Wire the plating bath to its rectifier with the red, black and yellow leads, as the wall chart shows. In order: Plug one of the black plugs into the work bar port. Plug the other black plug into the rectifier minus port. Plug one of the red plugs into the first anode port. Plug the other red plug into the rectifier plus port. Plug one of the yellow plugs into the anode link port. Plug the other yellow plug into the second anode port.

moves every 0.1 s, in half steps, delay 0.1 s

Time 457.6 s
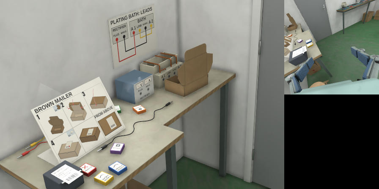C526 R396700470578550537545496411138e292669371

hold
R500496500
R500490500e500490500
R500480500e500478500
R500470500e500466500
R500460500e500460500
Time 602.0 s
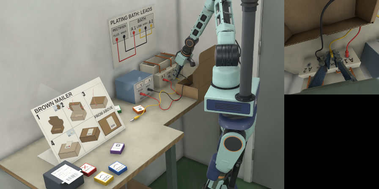C526 R538733790466589529436500423012e597598734

R485498511
R482498513503500503500
R481498515
R481496515502498504500
R479498516
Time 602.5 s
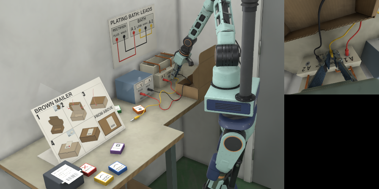C526 R536733791466590529436500423012e597599735

R477498516
R475498518504500504500
R478498515
R485498511
R485498511
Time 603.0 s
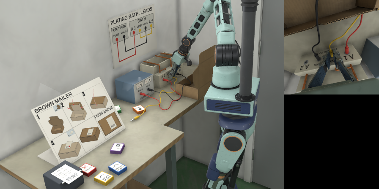C526 R534733793465589529436500423012e596600736

hold
R483498512
R488498508503500503500
R492500506501500501500
R496500502
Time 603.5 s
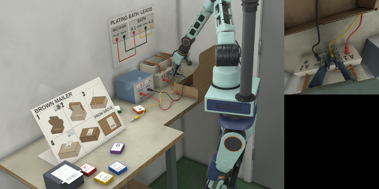C526 R534733793466589529436500423012e597600736

R500502500
R501502499
R501502499500500500500
hold
hold
R501502499499500499522
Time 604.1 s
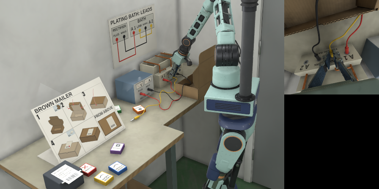C526 R534733793465589529436500423012e596600736

hold
hold
hold
R500496500
R505482494
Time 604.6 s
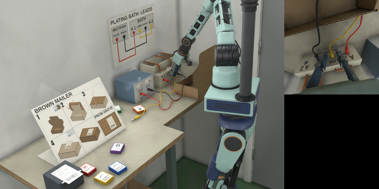C526 R534733793466589529436500423035e597600736

R512464487500496500500
R516446474500488500500
R513438460500480500500e586486468
R493454439500472500500
R472478425500466500500
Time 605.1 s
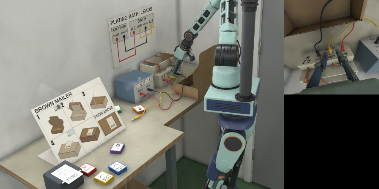C526 R536721786463589525444500417035e611595728

R453500413499462501500
R447508407499462501500
R447512404500462500500
R447510407500462500500
R447510410499462499500e495520520
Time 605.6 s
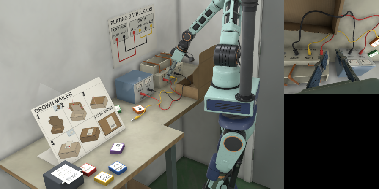C526 R524721762456589512476501403035e610595729

R451510411497462500500e494526524
R450510413499460501500e485524525
R450510413500462500500e477522525
R451510414500462500500e470524527
R451508414497462500500
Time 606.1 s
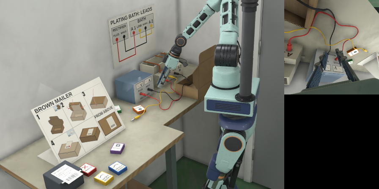C526 R510723738455589496511501401035e604600735

R450510410497462500500
R448510409500462500500
R448510406500462500500
R448510406499464501500
R447512407499464501500e431534521
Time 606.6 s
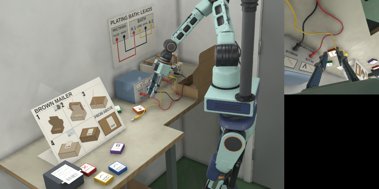C526 R498725717459589481543500409035e593605740

R448516411500464500500e427540520
R454526420500470500500e424540512
R461534434500476500500e427536506
R474534457500484500500e445530504
R484528479499490501500e466524504
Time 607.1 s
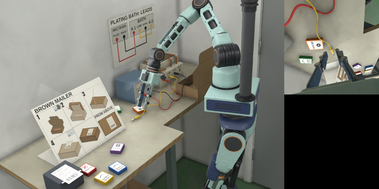C526 R485731694467589470567500426035e572615744

R494518492e485514502
R497506497500498500500e494506500
Re497502500
hold
hold
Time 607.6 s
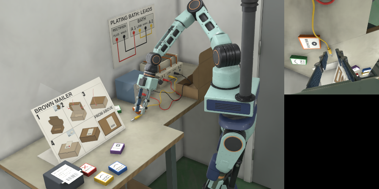C526 R483735691468589468571500430035e567618744

hold
hold
R500500500
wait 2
R490508502500500500497
R480514501501500501496
R482520499
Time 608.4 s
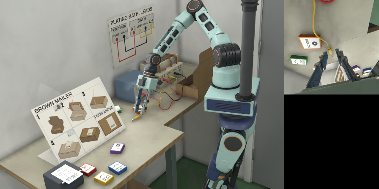C526 R481737692468589468571500430030e565620744

R490520499500500500500
R496522496
R497520497
R497514497
hold
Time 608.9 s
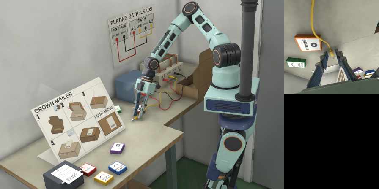C526 R479742691468589468571500430031e561622744

hold
R499500501500500500469
hold
hold
hold
hold
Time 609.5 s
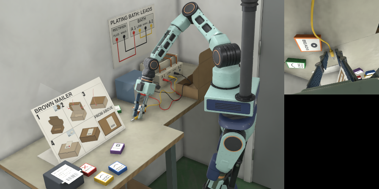C526 R479742691468589468571500430029e561622744

hold
hold
hold
R500498500
R501482499
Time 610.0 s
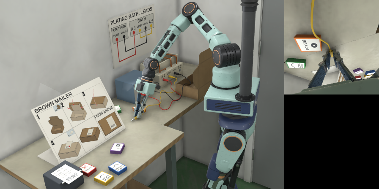C526 R479742691468589468571500430012e561622744

R503464503
R513456515500508500500
R524456530500518500500e551460495
R533460541499526501500e558448488
R539464549499534501500e553438475
